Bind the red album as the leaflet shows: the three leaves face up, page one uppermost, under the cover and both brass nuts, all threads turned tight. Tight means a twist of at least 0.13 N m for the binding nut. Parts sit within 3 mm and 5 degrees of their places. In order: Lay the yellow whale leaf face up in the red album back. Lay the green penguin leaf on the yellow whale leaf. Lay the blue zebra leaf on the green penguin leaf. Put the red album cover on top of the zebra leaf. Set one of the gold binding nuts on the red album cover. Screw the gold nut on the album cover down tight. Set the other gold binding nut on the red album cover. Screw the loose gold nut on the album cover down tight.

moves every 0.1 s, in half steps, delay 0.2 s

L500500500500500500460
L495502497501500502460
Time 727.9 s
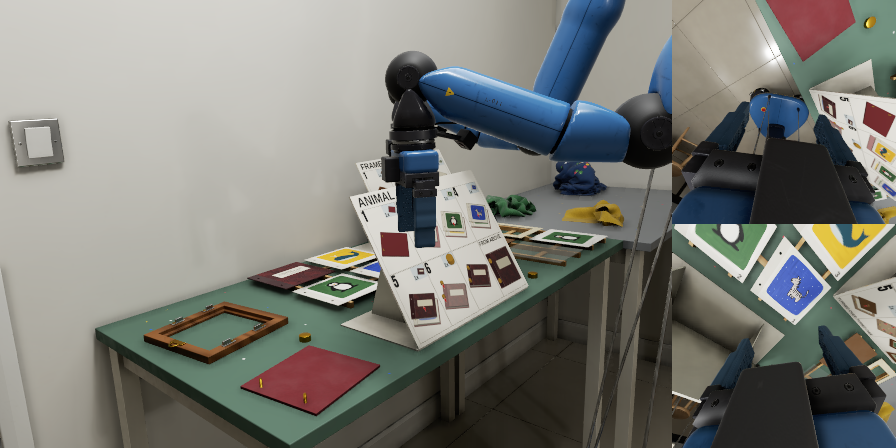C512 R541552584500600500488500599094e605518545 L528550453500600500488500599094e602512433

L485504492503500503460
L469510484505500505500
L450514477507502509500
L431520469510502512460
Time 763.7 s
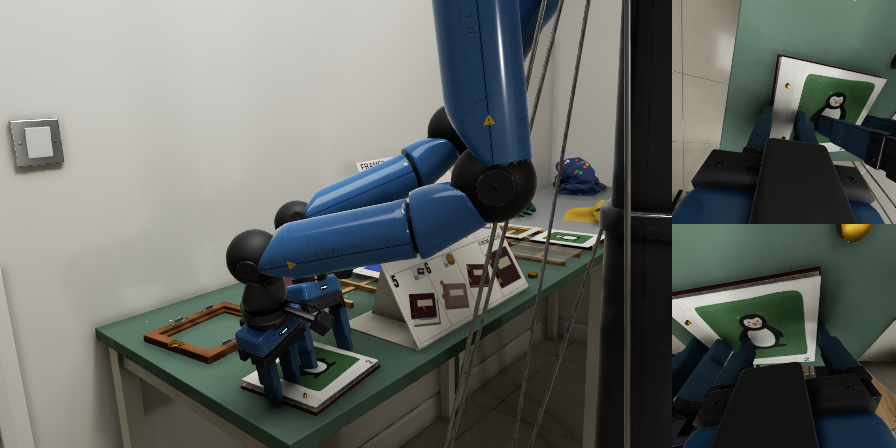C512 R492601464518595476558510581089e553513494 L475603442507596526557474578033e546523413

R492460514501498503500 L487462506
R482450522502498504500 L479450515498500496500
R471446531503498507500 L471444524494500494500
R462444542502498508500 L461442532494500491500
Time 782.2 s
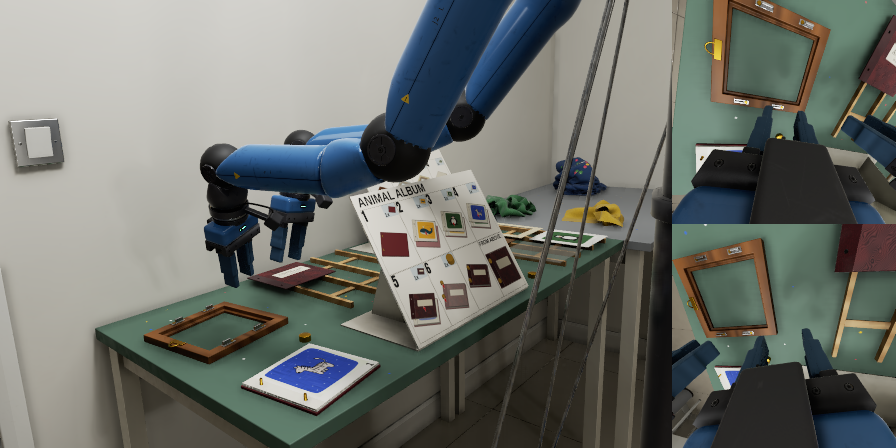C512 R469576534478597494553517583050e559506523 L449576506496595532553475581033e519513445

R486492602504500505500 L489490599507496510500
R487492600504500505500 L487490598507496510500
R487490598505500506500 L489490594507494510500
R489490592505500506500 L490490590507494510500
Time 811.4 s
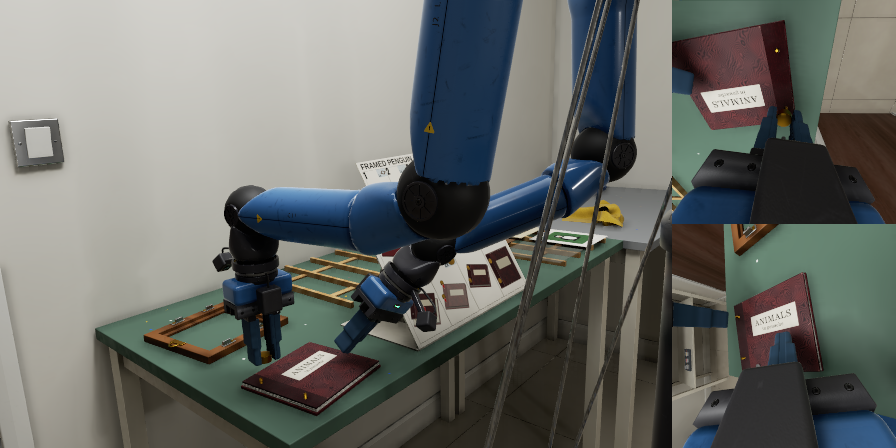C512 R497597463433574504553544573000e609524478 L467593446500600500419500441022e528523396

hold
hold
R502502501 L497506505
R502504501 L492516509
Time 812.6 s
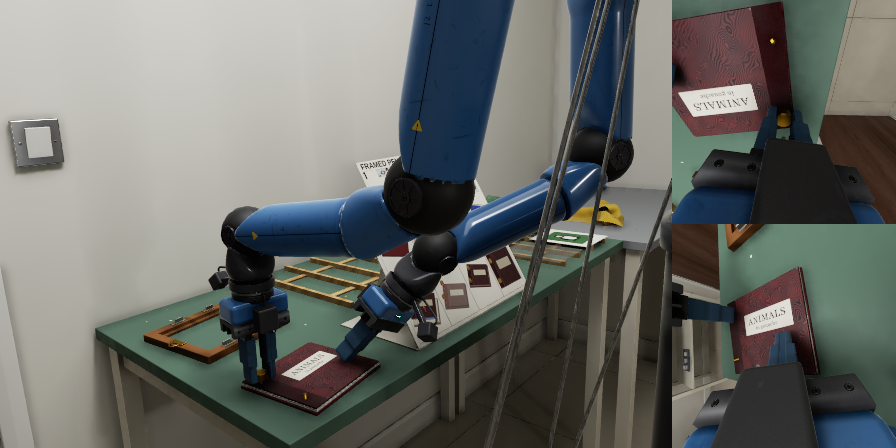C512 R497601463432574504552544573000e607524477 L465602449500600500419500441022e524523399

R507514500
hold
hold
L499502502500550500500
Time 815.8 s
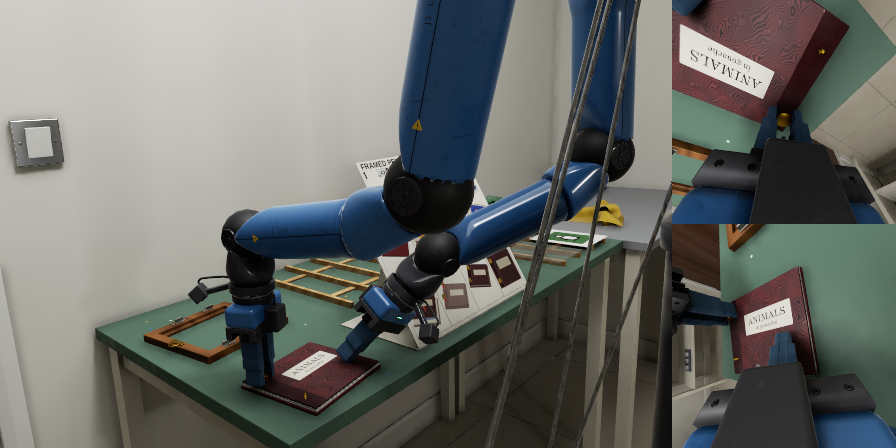C512 R498601463432573504552544573000e608524477 L465602449500600500456500410023e524523399

hold
hold
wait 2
L500500500500450500500
L500500500500402500500
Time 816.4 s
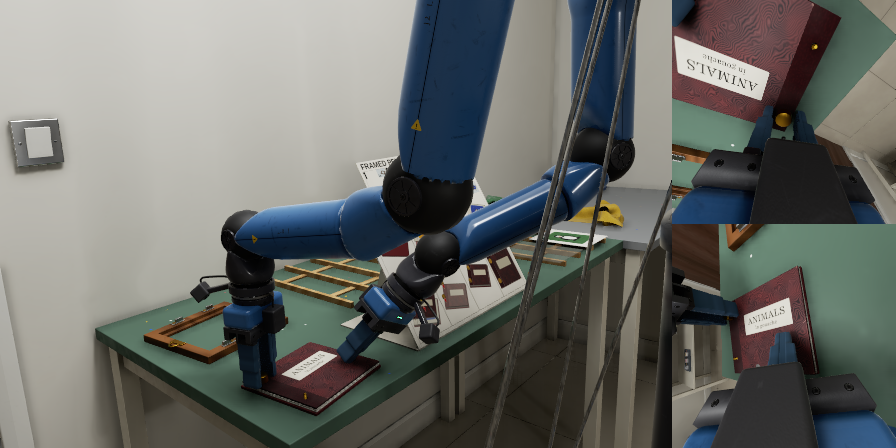C512 R498601463432573504552544573000e608524477 L465603449500600500456500410032e524523399

L498500499500386500500
L498500499500384500500
L500500500500384500500
L500500500500384500500
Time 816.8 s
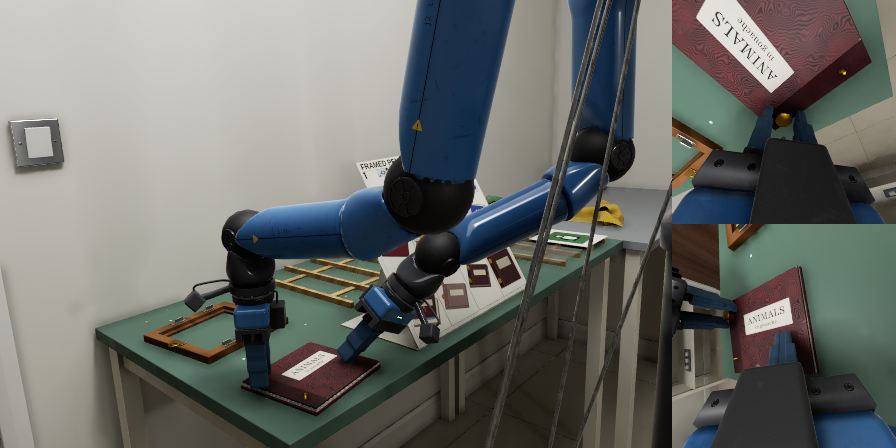C512 R498601463432573504552544573000e608524477 L465602448500600500525500403032e524523399

L498502499500384500500
L498502499500384500500
L499500502500384500500
L499500502500384500500
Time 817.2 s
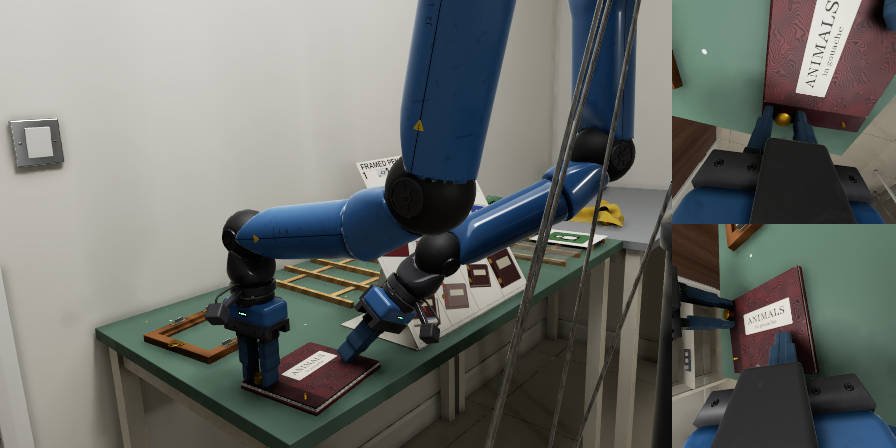C512 R498601463432573504552544573000e608524477 L465603448500600500595500469032e525523399

L497500501500384500500
L497502501500384500500
L499502502501384498500
L500500500501384498500
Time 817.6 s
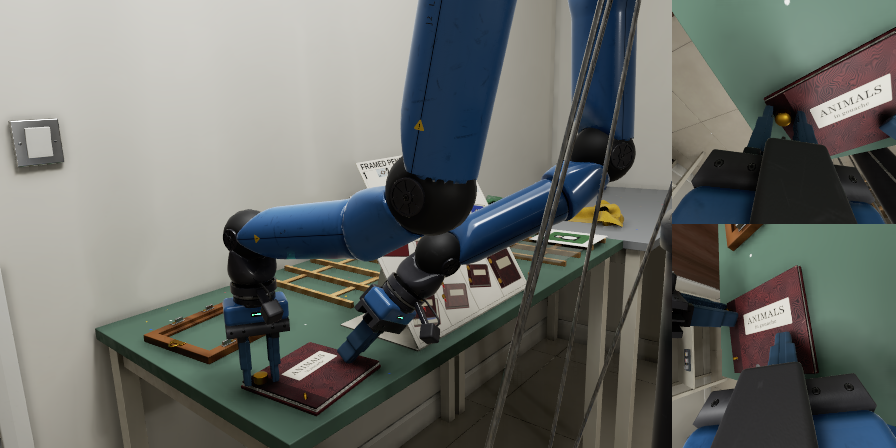C512 R498601463432573504552544573000e608524477 L465602448499600500589501545032e524523399

L498500499500384500500
L497502501500384500500
L499502502500384500500
L497500501500384500500
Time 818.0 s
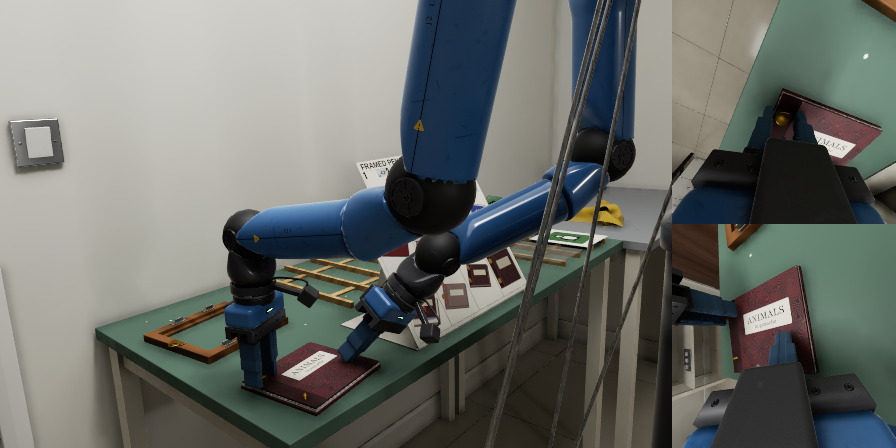C512 R498601463432573504552544573000e608524477 L465603448500600500510500600032e524523399

L497500501500384500500
L497500501500384500500
L500502500500384500500
L498502499500384500500
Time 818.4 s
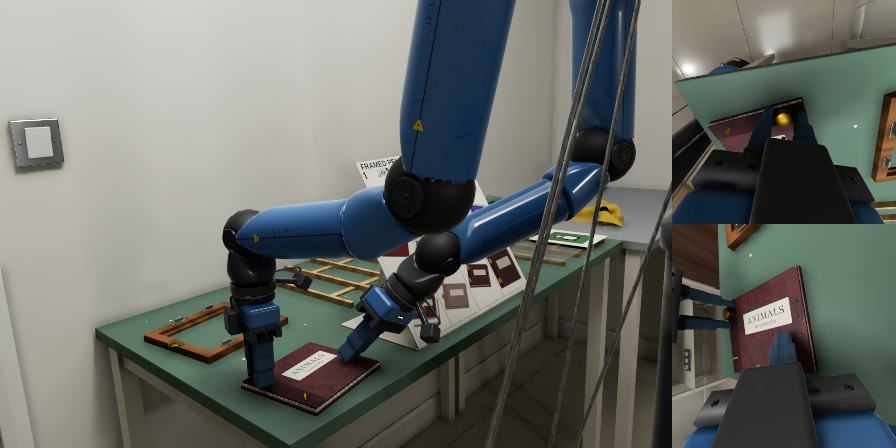C512 R498601463432573504552544573000e608524477 L465602449500600500437500578032e524523399

L498500499500384500500
L497500501500392500468
L499502502500434500500
L497502501500478500500
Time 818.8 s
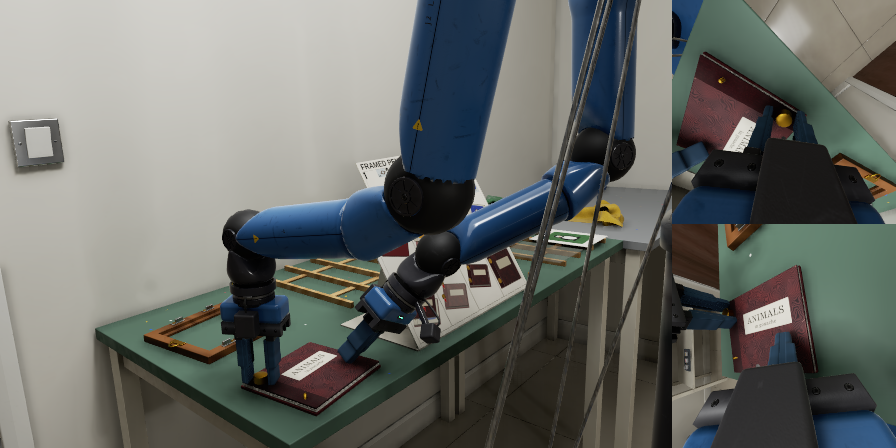C512 R498601463432574504552544573000e608524478 L465602448500600499400500491032e524523399

R499514502
L500500500
hold
hold
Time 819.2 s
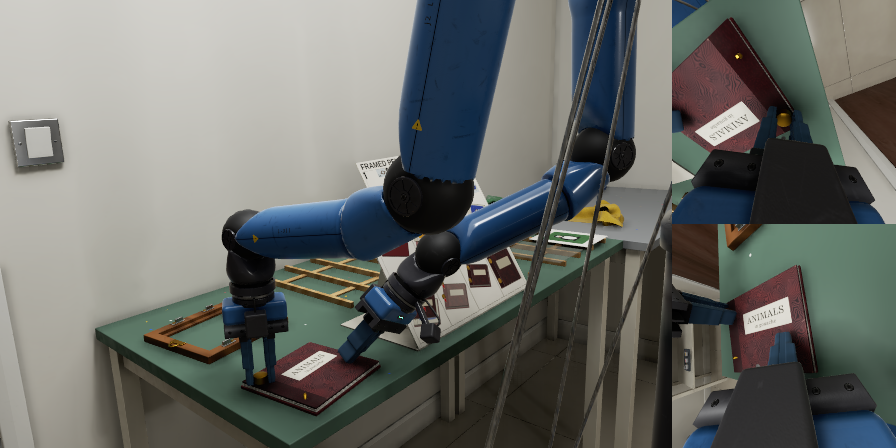C512 R498601463433574504552544573000e608524477 L465603449500600500402500481022e524523399

hold
L500500500500550500500
L500500500500600500500
R499514502 L500500500501616498500
L500500500501616498500
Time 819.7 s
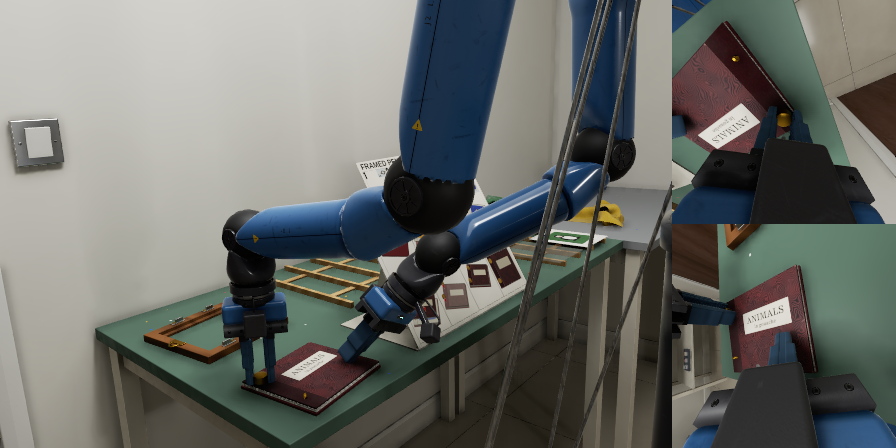C512 R498601463433574504552544573000e608524478 L465603448500600500402500518022e524523399

L500500500498616499500
L500500500498616499500
L500500500501618498500
L500500500501616498500
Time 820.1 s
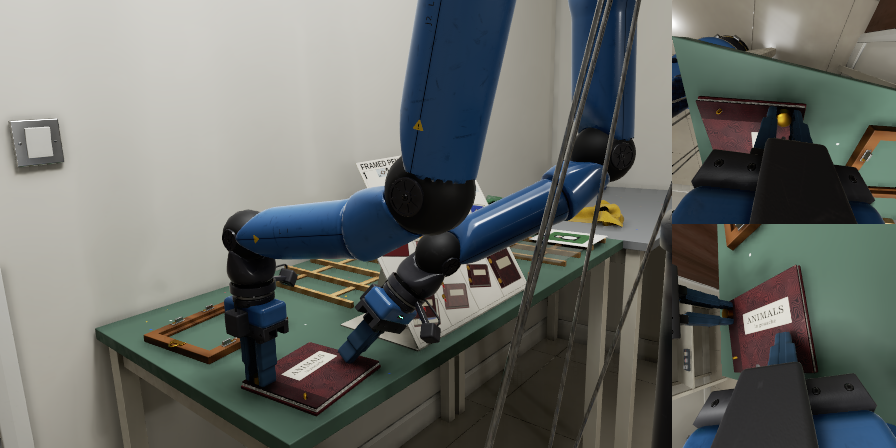C512 R498601463433574504552544573000e608524478 L465603448499600500443500582022e524523399

L500500500498616499500
L499500502498616499500
L499500502500616500500
L499500502500616500500
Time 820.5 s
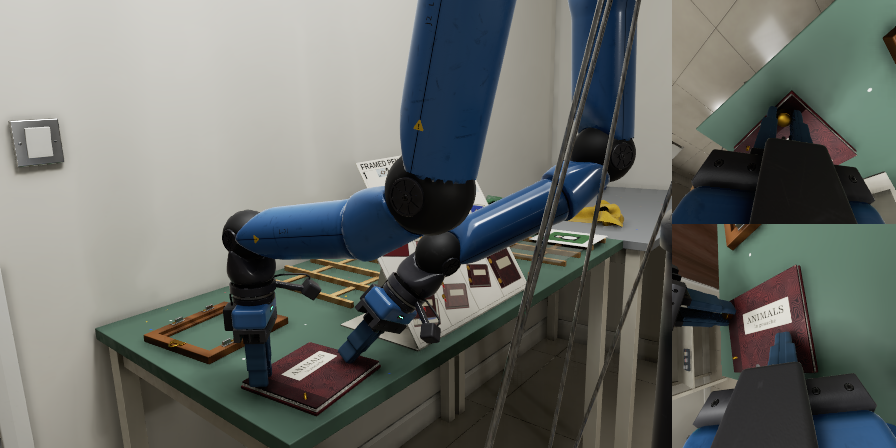C512 R498601463433574504552544573000e608524478 L465603448500600500528500596022e524523399

L499500502498616499500
L499500502498616499500
L499500502500616500500
L499500502501616498500
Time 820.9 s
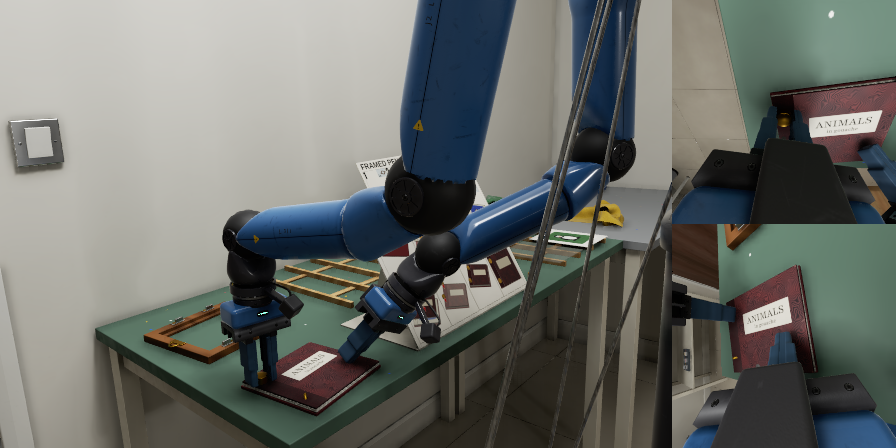C512 R498601463433574504552544573000e608524477 L465603448500600499596500528022e524523399

L499500502501616498500
L499500502500616500500
L499500502500616500500
L499500502500616500500
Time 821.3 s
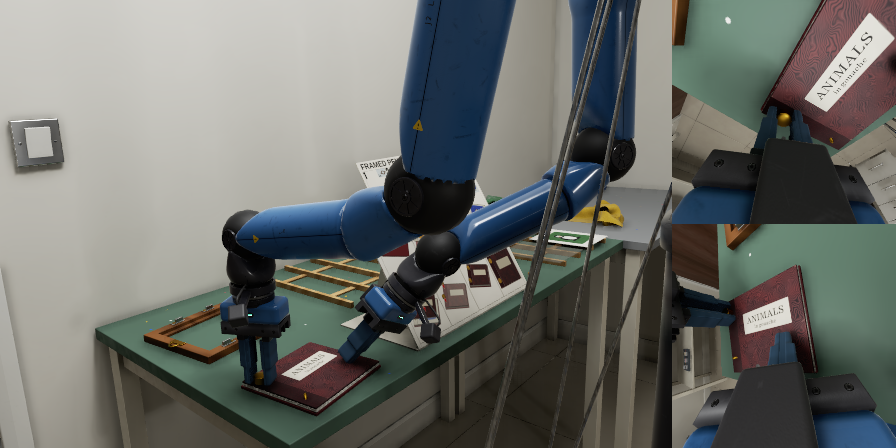C512 R498601463433574504552544573000e608524478 L465603448500600500582500443022e524523399

L500500500500616500500
L500500500498616499500
L500500500498616499500
L500500500501608498510
